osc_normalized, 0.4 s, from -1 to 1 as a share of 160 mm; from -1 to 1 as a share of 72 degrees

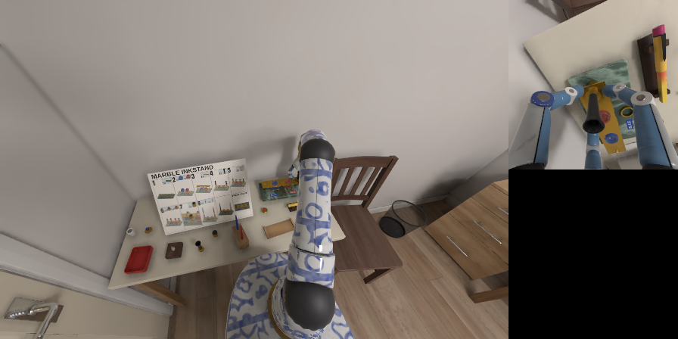R 587 -254 897, -1 1 -100, -60 80 1, 34, tips 0 -25 146, 22 12 146, -22 12 147. Base. Camera 19 132 1598, 69 -16 -70, -23 -97 0

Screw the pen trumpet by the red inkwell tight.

[0.001, 0.002, -0.037, 0.000, 0.000, 0.000, 0.59, 0.000, 0.020, 0.000, -0.021, -0.015, -0.001, 0.021, -0.011, -0.003, 0.000, 0.000, 0.000]
